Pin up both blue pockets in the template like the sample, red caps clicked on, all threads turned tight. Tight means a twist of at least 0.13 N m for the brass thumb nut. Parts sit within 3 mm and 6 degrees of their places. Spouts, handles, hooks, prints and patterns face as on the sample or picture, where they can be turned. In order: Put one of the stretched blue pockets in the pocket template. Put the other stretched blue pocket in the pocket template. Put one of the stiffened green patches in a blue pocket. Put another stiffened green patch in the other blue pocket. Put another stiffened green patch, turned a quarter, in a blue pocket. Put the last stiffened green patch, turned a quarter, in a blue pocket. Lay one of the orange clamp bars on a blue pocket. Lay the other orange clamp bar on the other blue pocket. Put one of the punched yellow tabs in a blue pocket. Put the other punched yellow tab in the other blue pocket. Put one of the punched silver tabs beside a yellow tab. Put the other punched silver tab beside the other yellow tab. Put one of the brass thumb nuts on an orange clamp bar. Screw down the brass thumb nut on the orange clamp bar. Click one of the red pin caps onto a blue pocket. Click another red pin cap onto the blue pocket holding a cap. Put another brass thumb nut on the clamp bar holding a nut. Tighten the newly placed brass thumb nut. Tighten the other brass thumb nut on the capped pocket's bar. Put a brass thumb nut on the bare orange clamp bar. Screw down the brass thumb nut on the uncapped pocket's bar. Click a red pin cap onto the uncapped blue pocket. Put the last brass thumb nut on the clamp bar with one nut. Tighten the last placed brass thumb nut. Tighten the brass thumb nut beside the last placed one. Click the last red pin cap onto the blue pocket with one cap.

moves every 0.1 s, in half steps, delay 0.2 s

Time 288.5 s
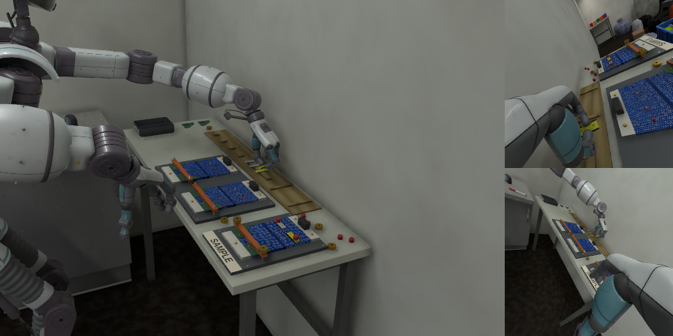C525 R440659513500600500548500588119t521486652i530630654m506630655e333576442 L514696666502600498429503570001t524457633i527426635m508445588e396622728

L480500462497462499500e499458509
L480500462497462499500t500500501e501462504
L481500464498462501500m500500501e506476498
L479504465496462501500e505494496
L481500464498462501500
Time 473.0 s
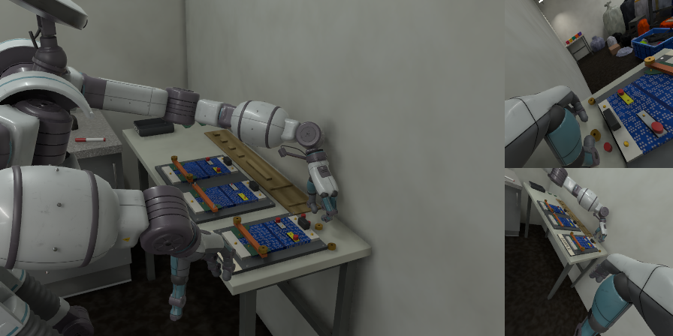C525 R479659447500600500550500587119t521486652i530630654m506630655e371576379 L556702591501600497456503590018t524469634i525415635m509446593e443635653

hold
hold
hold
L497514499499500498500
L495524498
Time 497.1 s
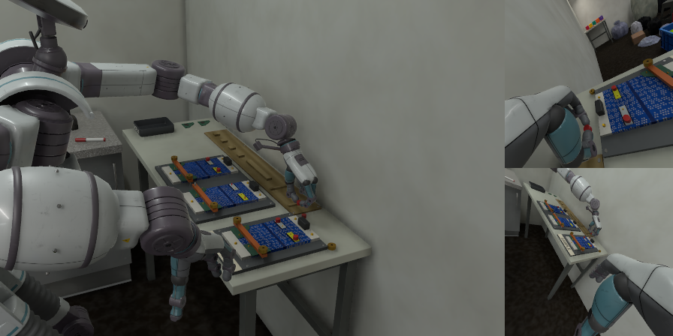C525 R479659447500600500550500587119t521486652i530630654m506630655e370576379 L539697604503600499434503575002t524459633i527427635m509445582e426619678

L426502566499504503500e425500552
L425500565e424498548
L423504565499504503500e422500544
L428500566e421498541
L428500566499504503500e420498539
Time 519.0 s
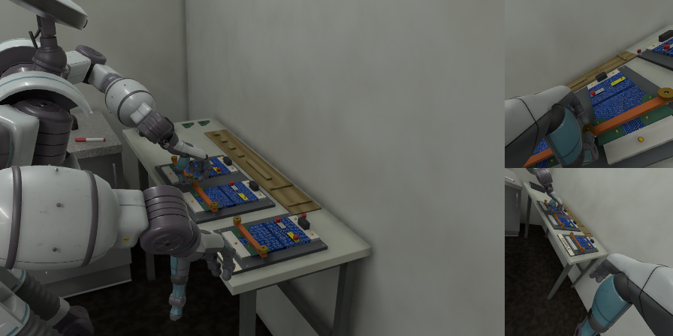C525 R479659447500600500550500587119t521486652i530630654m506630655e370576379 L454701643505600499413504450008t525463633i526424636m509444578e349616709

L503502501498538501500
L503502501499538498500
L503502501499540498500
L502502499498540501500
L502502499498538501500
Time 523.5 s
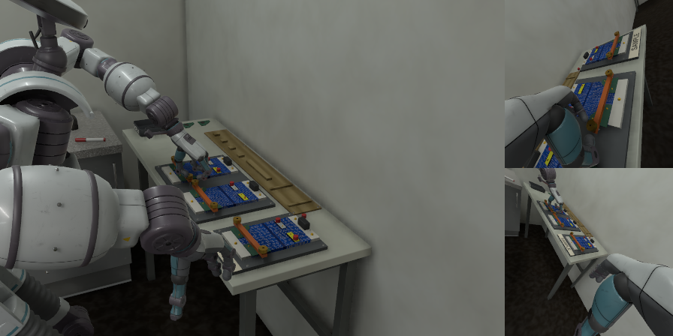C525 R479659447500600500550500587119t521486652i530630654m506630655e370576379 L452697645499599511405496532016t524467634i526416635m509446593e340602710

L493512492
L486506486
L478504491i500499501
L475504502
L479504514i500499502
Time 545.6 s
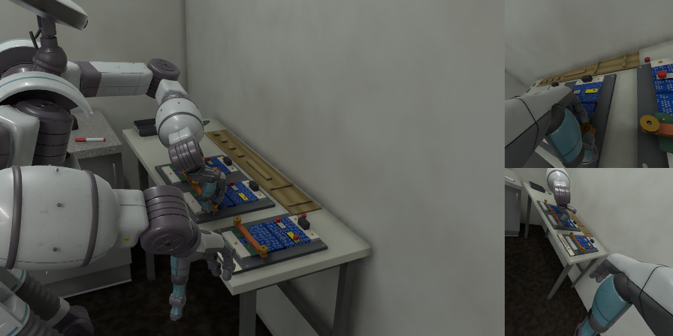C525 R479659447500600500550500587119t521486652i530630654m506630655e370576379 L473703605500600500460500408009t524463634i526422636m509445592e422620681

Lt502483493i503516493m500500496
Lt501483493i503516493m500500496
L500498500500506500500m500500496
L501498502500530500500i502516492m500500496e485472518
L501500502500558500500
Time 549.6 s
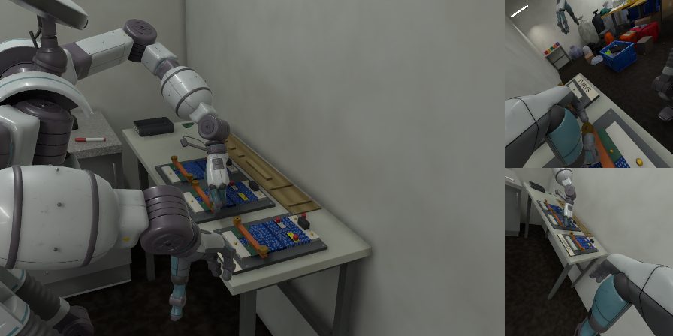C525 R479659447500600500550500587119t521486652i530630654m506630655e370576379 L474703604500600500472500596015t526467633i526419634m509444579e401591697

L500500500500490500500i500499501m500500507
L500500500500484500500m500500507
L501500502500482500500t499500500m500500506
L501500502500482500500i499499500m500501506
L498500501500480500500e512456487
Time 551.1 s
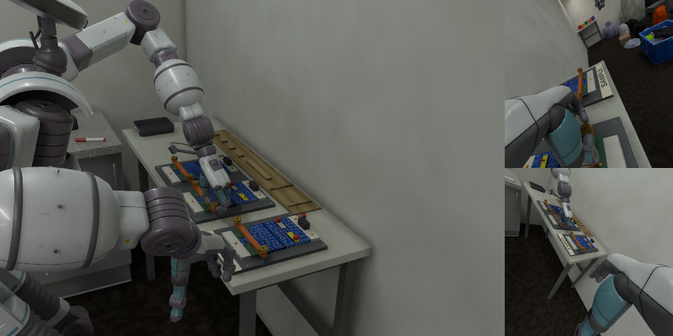C525 R479660447500600500550500587119t521486652i530630654m506630655e371576379 L474703604499600500432499573015t524466633i526417635m509446593e405575692

L502498499499458498500
L499502498500446500500
L498500501502424499500e481594507
L497500503502408499500e508586493
L498500501501400497500e541576477
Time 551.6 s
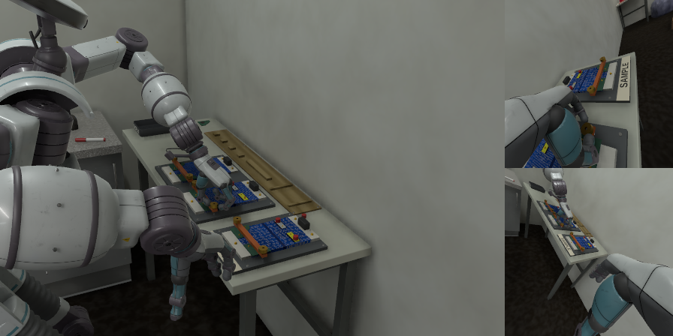C525 R479659447500600500550500587119t521486652i530630654m506630655e370576379 L474703605498600500407499536015t524466633i526417635m509446593e392599701

L497502497501398497500
L496500495504398499500e582566450
L496500495504400501500e596548436
L497502497505398502500e598548429
L496502495503398503500e583562428
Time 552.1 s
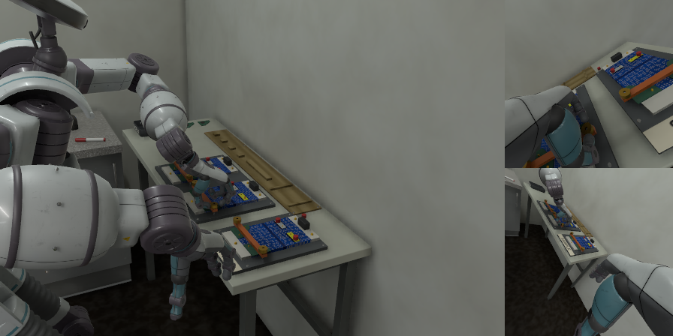C525 R479659447500600500550500587119t521486652i530630654m506630655e370576379 L473702605500600498415499447015t524467633i526417635m509446593e401620695

L496500495503432503500
L497500497505474502500
hold
Lt500499500i500501500
Lt500495500i501505500
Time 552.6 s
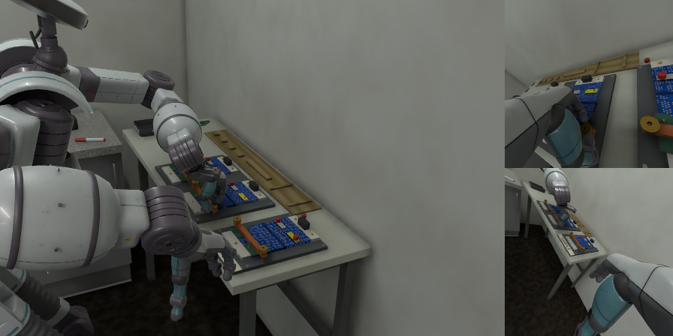C525 R479659447500600500550500587119t521486652i530630654m506630655e371576379 L473703605500600500460500408015t524467633i526417635m509446593e417631682

Lt500492500i501508500
Lt500491500i501505500
Lt500501499i500502499
Lt501494496i501509495m500500497
Lt502487493i503515492m500501496
Lt502483492i503517491m500501496
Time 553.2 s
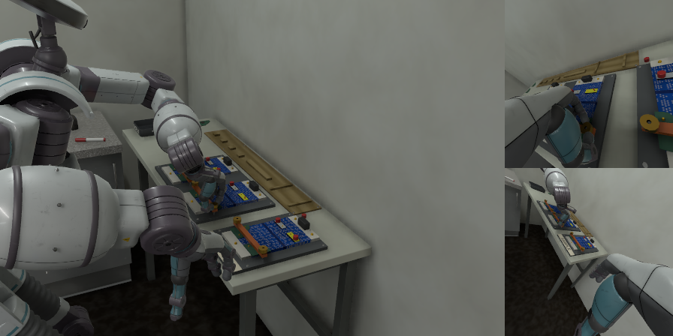C525 R479659447500600500550500587119t521486652i530630654m506630655e371576379 L472703605500600500459500409009t524462634i526421636m509446593e418631682

Lt502482493i503517492m500500496
Li503517492m500500496
L500498500500504500500m500500496
L503498501500528500500m500500496e500446517
L503500501498556501500e486418533
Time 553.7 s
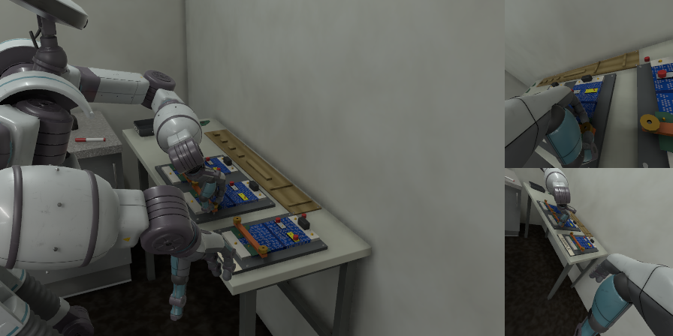C525 R479659447500600500550500587119t521486652i530630654m506630655e371576379 L472703605500600500459500409007t525461632i526423635m509446587e418631682

L501500504498570501500m500500496
L501500504498572501500
L503500503498572501500
L503500503498574501500t501483492m500499498
L503500503497574499500
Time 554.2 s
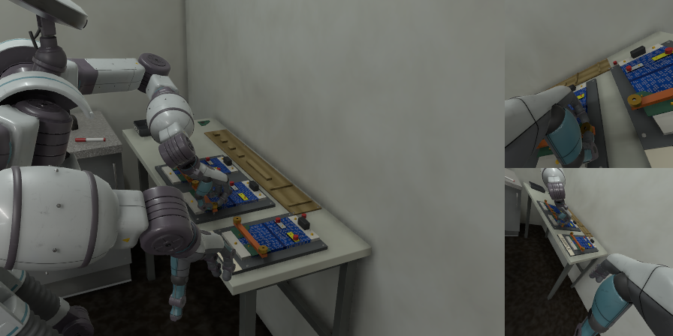C525 R479659447500600500550500587119t521486652i530630654m506630655e370576379 L473703605499600501422500437006t525461633i526423635m509446581e411617690

L503500503497574499500e435458538
L504500505497574499500
L506500504496574501500e457448522
L506500504496574501500e478434510
L506500504498574501500
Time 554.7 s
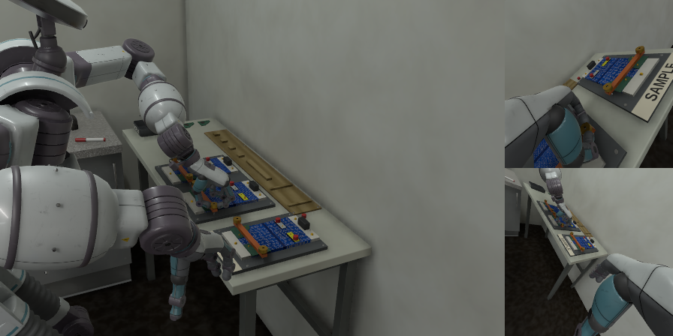C525 R479659447500600500550500587119t521486652i530630654m506630655e370576379 L473703604500600501400500500007t526462633i527424635m509445579e396607699

L505500502498570501500e521408486
L504500501496566501500
L505500502498552501500e552400461
L506500504499532503500e541430466
L506500504499520503500
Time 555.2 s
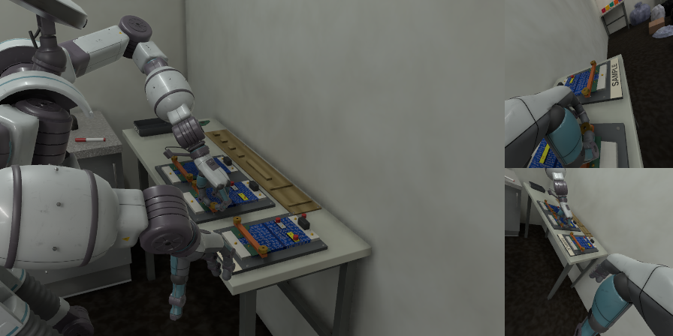C525 R479659447500600500550500587119t521486652i530630654m506630655e371576379 L473703604500600500421500561006t526461632i527424635m509445579e398585698

L505500502499516503500
L505500502501514502500e541440460
L503500503501516502500e534454465
Re500504500 L503500501501516502500e529462468
L507500502500514500500
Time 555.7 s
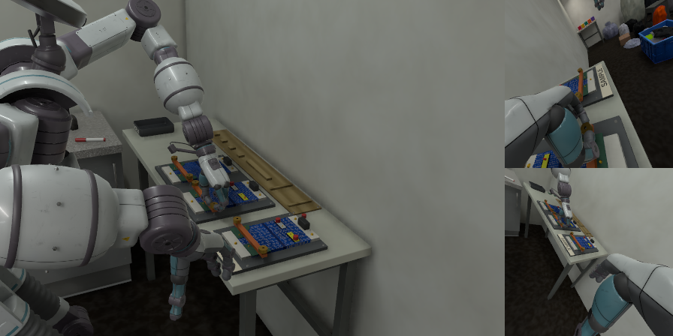C525 R479659447500600500550500587119t521486652i530630654m506630655e371576379 L473703604500600500435500576007t527461633i526424635m509445579e407571690

L506500500500514500500
L504500499500520500500
L504500499498530501500t497483492m500499499
L504500499498540501500
L504500499499544503500e482584521
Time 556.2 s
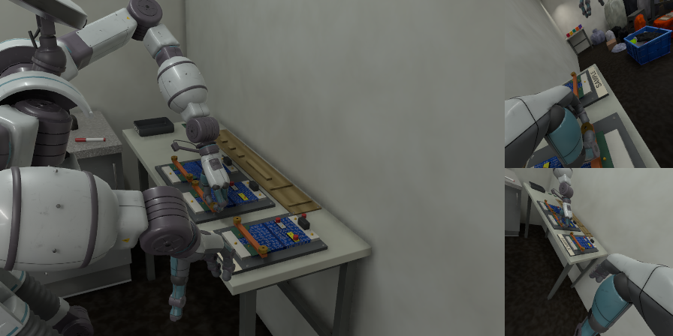C525 R479659447500600500550500587119t521486652i530630654m506630655e370576379 L474703604500600501447499585006t528461633i526424635m509445579e407574691

L504500499499530503500
hold
hold
hold
Lt499491496i502510496
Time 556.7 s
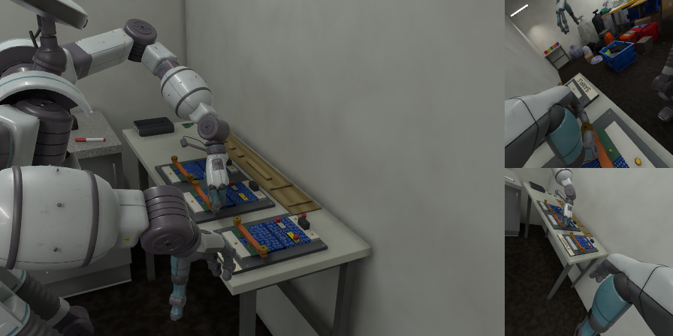C525 R479659447500600500550500587119t521486652i530630654m506630655e371576379 L474703604500600500472500596007t526461633i526424635m509444578e401591697

Lt500499500i500501500
Lt500501500i500499500
L502500499
Lt500500499
Lt500500499i500499499
Lt500504501i500496500
Lt499504501i499496500
Lt499503500
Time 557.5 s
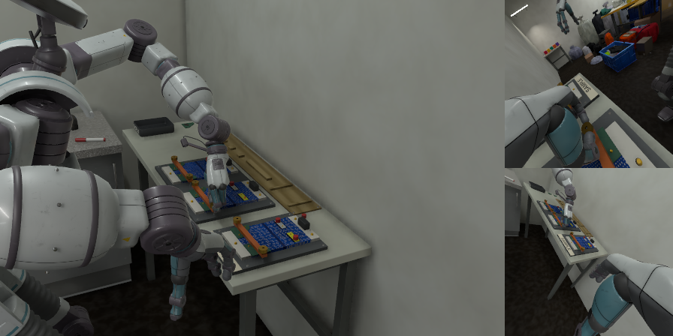C525 R479659447500600500550500587119t521486652i530630654m506630655e371576379 L474703604499600500472500596010t527464633i526422635m509444578e401591697

Lt499500499m500501506
L500500500500498500500t499499500m500501507
L500500500500490500500t499499500m500500507
L500500500500482500500m500500507
L499500503502480499500t499500500m500500507
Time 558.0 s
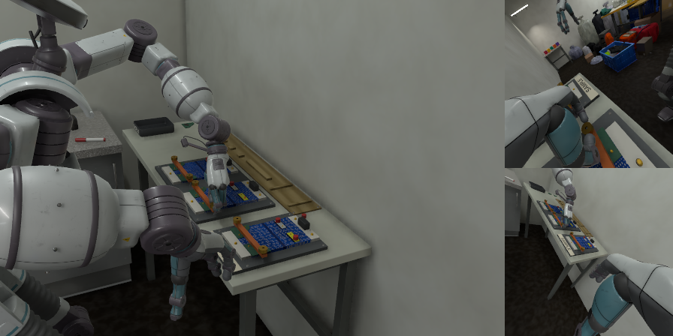C525 R479659447500600500550500587119t521486652i530630654m506630655e370576379 L474703604499600500472500596015t526467633i526418635m509445583e401591697

L501498502502480499500m500501506
L500500500500482500500e509460490
L500500500499482498500
L501500502499480498500
L501500502502480499500e528440471
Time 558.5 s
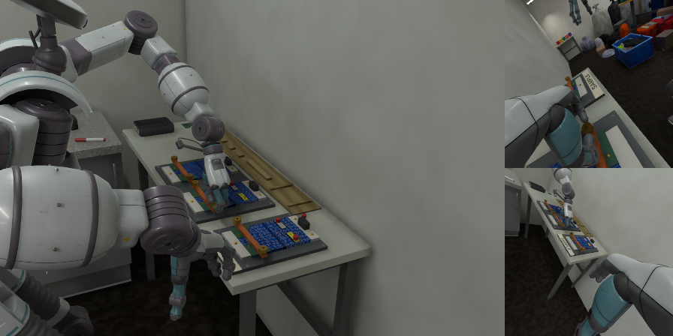C525 R479659447500600500550500587119t521486652i530630654m506630655e371576379 L474703604499600500455500590014t524466633i526418635m509446593e403583695

L500500500502482499500
L498498501500482500500e510468486
L497500499499478503500e481522519
Re500500500 L498502501500470500500e444584552
L501498504499462498500e431600558
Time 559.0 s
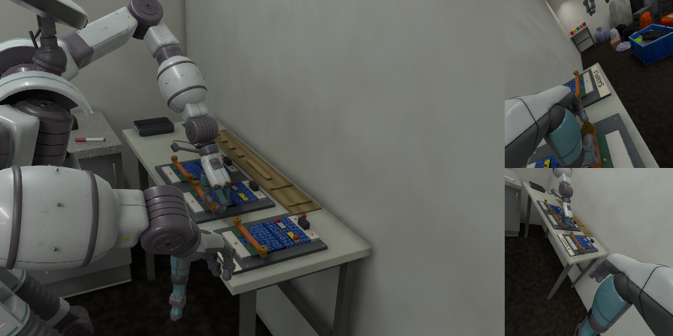C525 R479659447500600500550500587119t521486652i530630654m506630655e370576379 L474703604500600500440500580014t524466633i526418635m509446593e408570689

L500500506499458498500
L501500502500458500500
L500500500502456499500e461580522
L499500498502438499500e473584514
L498502501501418497500
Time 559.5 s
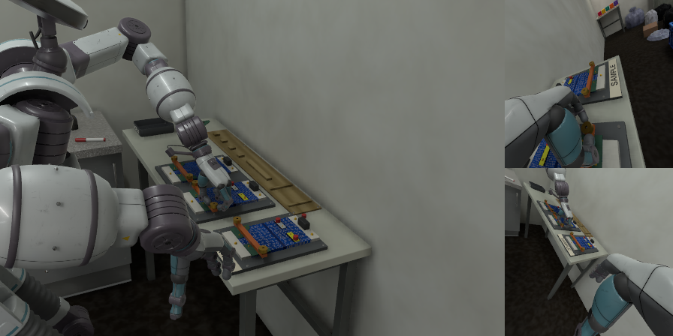C525 R479659447500600500550500587119t521486652i530630654m506630655e370576379 L474703605499600500417499556014t524467633i526418635m509446593e394592700

L496502501501404497500e517588488
L496500501501398497500e551572469
L497500497502398499500
L496502495503400501500e592554442
L496502495504398501500e600546435
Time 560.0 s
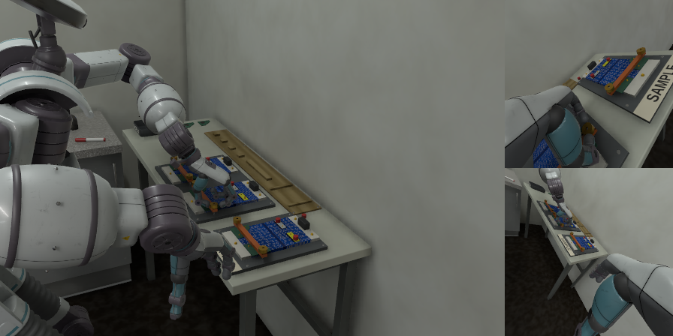C525 R479659447500600500550500587119t521486652i530630654m506630655e370576379 L473702606499600499401499484014t524467633i526418635m509446593e395614699

L496502495504394501500e593558427
L496502495505410502500i500502500
L496500495504450505500i501505500
hold
Li501505500
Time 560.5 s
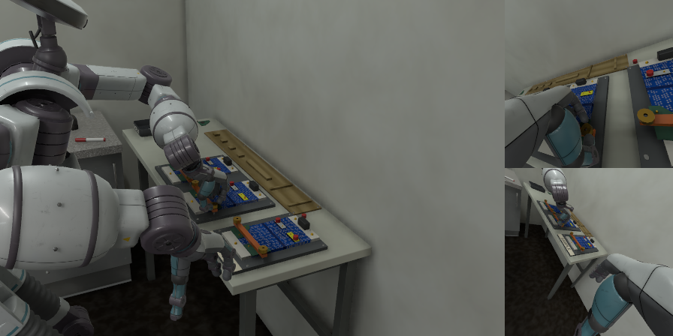C525 R479659447500600500550500587119t521486652i530630654m506630655e371576379 L473703605501600498453499412014t524467633i526418635m509446593e415629684

Li500505500
Lt500497499i500502499m500500499
Lt501490497i501507496m500500497
Lt502484494i503513492m500501496
Lt502483493i503517491m500500496
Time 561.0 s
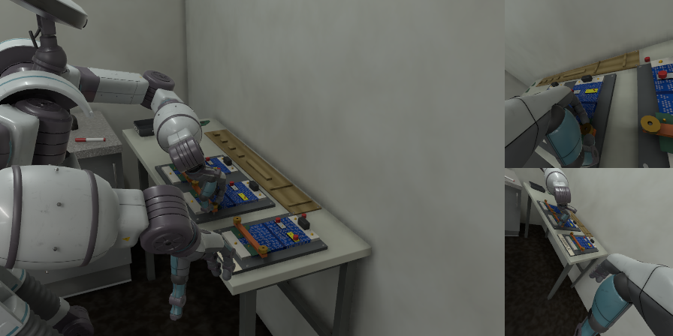C525 R479659447500600500550500587119t521486652i530630654m506630655e370576379 L473703605499600500459499409011t524466633i526424636m509446593e417631682

Lm500500496
L499500498500500500500t502483493i504519490m500500496
Lm500500496
L499500498500512500500m500500496e503474508
L502502499500540500500e497432522
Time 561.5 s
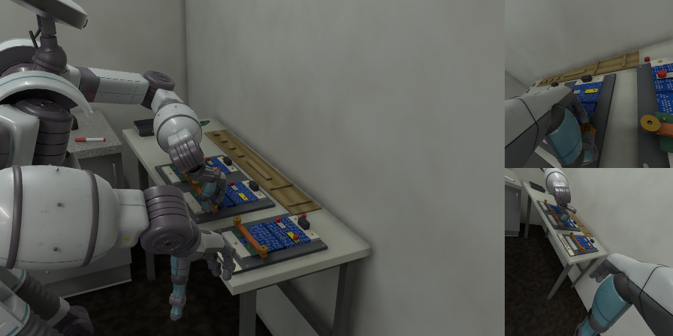C525 R479659447500600500550500587119t521486652i530630654m506630655e371576379 L473703605499600500459500409007t525462632i527423635m509446586e417631682

L503500501498562501500t501483493m500500496e477422538
L503500501498572501500e451450547
L504500501498574501500
L504500501498574501500m500498498
L504500501498574501500e434460542
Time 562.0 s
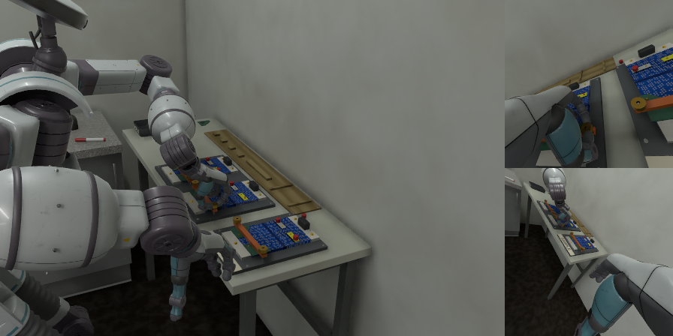C525 R479659447500600500550500587119t521486652i530630654m506630655e370576379 L473703605499600501428500431006t525462632i530425635m509446580e413619689

L504500501497574499500
L504500501497574499500e441458531
L504500501498572501500
L504500501498572501500e468442518
L504502499498574501500i500517492
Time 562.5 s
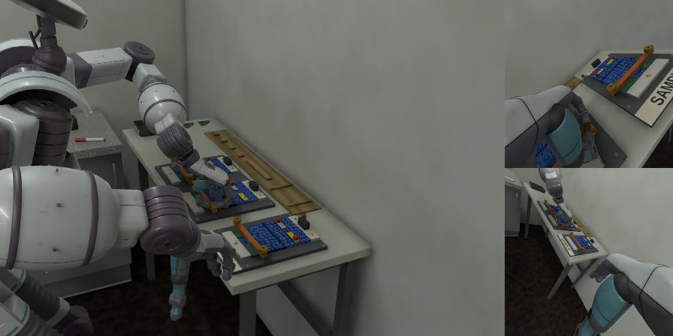C525 R479659447500600500550500587119t521486652i530630654m506630655e370576379 L473703605500600501400500492007t525462632i530425635m509444578e397609699

L504502499498574501500e509416495
L501502497496570501500
L502502499499562503500e554388462
L506500506499544503500e550410461
L507500508499526503500t498486494i503514492e539432467
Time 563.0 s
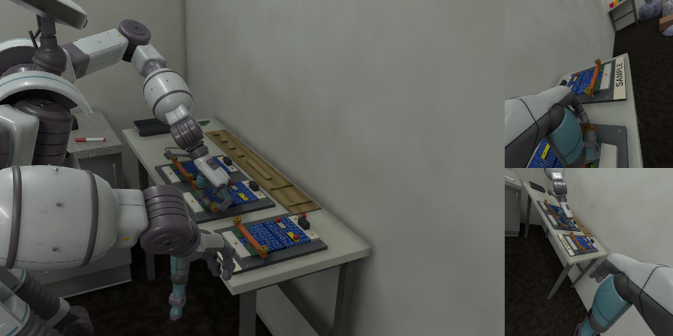C525 R479659447500600500550500587119t521486652i530630654m506630655e370576379 L473703604500600500417500555006t528461632i527426635m509444578e396590699

L506500506499516503500t496487494
L505500507501516502500t495488495i503513493e543438459
L505502507501516502500e542438458
L504502505499516503500t494489495i502513493e540448458
Re498504501 L506502504499516503500t493490495e534458465
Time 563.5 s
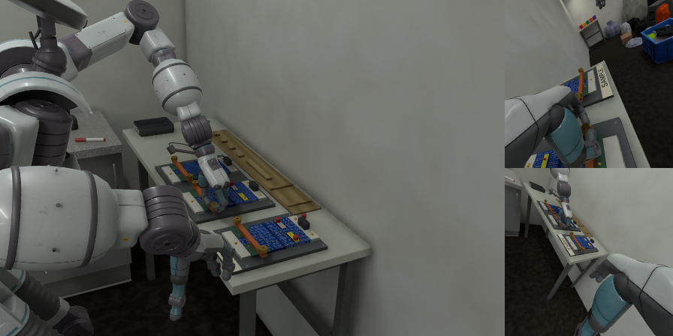C525 R479659447500600500550500587119t521486652i530630654m506630655e370576379 L473703604500600500434500576005t531460633i527425635m509444578e405574692

L508502504500516500500t492491495i502512493
L508502504502516499500t494491496i502512494
L505502502501524502500e439614568
L505502502499538503500t493490495
L506500504497546503500
